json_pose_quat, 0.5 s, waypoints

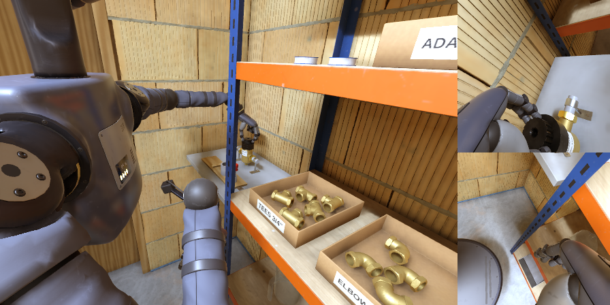R 258 1 902, -32 -21 -92, 55 75 -36, 96, tips 15 -12 123, 21 106 124, 4 106 125, -13 107 122, -28 104 102. L 529 592 1002, 0 0 -100, -94 34 0, 36, tips 17 -20 124, 24 -71 126, 6 -72 125, -10 -42 57, -22 -41 51. Base. Camera 271 -409 1374, 14 91 -40, 99 -14 3
{"right": {"position": [0.258, 0.001, 0.902], "rotation": [0.118, -0.315, -0.929, 0.155], "gripper": 0.096, "thumb": [0.015, -0.012, 0.123], "index": [0.021, 0.106, 0.124], "middle": [0.004, 0.106, 0.125], "ring": [-0.013, 0.107, 0.122], "little": [-0.028, 0.104, 0.102]}, "left": {"position": [0.529, 0.592, 1.002], "rotation": [0.001, 0.573, -0.820, -0.002], "gripper": 0.036, "thumb": [0.017, -0.020, 0.124], "index": [0.024, -0.071, 0.126], "middle": [0.006, -0.072, 0.125], "ring": [-0.010, -0.042, 0.057], "little": [-0.022, -0.041, 0.051]}, "base": [0.000, 0.000, 0.000]}

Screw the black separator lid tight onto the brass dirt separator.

{"left": {"position": [0.530, 0.593, 1.003], "rotation": [0.002, 0.279, -0.960, 0.002], "gripper": 0.022, "thumb": [0.014, -0.037, 0.120], "index": [0.022, -0.062, 0.124], "middle": [0.006, -0.064, 0.123], "ring": [-0.010, -0.043, 0.056], "little": [-0.021, -0.041, 0.052]}}
